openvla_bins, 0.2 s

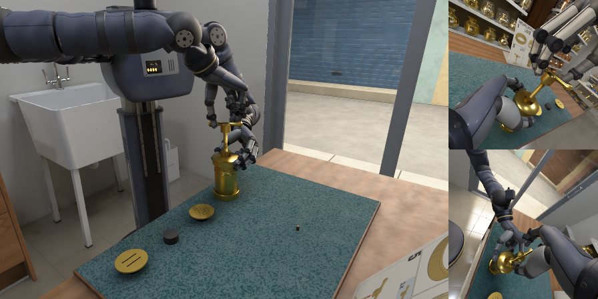R 2 -70 688, 2 92 39, 82 -24 52, 47, tips 15 18 124, 23 79 125, 6 79 125, -10 40 64, -21 39 58. L 6 26 725, -61 64 -47, -74 -25 63, 58, tips 15 -11 124, 24 -86 125, 7 -82 125, -10 -43 56, -22 -42 51. Camera 1214, -1 -92 -39

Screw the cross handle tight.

127 129 126 128 128 128 66 128 132 127 128 124 128 128 124 127 128 128 126 129 128 126 127 127 127 128 128 128 115 128 128 128 128 128 128 128 128 128 128 128 128 128 128 128
